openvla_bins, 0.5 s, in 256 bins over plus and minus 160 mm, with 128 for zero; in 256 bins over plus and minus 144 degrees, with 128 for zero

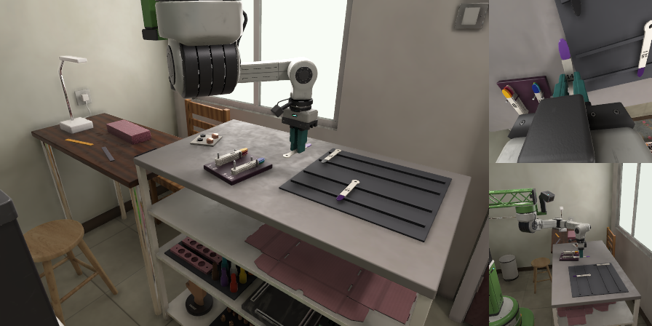R 164 -48 964, 2 90 44, 71 30 -64, 15. Base. Camera 1321, -1 -90 -44

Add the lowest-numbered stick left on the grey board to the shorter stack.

37 128 134 128 130 129 27 128 128 128
